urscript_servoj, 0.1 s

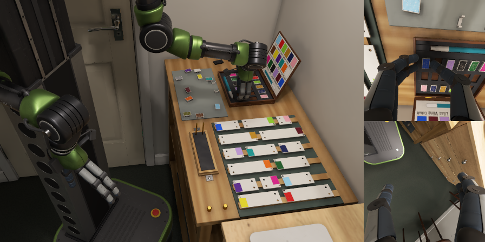R joints 7 -49 141 -1 -111 -2, 180 -232 1024, 36 -4 -93, 93 -9 36, 126, tips 0 -75 146, 12 74 147, -12 74 147. L joints 25 3 77 -40 -85 -81, 400 450 870, 0 0 -100, -49 87 0, 23, tips 0 20 145, 12 -20 147, -12 -19 147. Torso joints 818. Base. Camera 536 -556 1708, -25 65 -71, 93 38 2
servoj([0.1268, -0.8508, 2.4535, -0.0098, -1.9347, -0.0289]) # right
rq_move(0) # right
set_thumb([0.000, -0.075, 0.146]) # right
set_index([0.012, 0.074, 0.147]) # right
set_middle([-0.012, 0.074, 0.147]) # right
servoj([0.4403, 0.0566, 1.3486, -0.6996, -1.4850, -1.4123]) # left
rq_move(209) # left
set_thumb([0.000, 0.020, 0.145]) # left
set_index([0.012, -0.020, 0.147]) # left
set_middle([-0.012, -0.019, 0.147]) # left
set_torso([0.818])
set_base([0.000, 0.000, 0.0000])

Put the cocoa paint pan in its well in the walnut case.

servoj([0.1288, -0.8515, 2.4538, -0.0103, -1.9341, -0.0312]) # right
servoj([0.3719, -0.0738, 1.5228, -0.6903, -1.5623, -1.3894]) # left
rq_move(207) # left
set_index([0.012, -0.020, 0.146]) # left
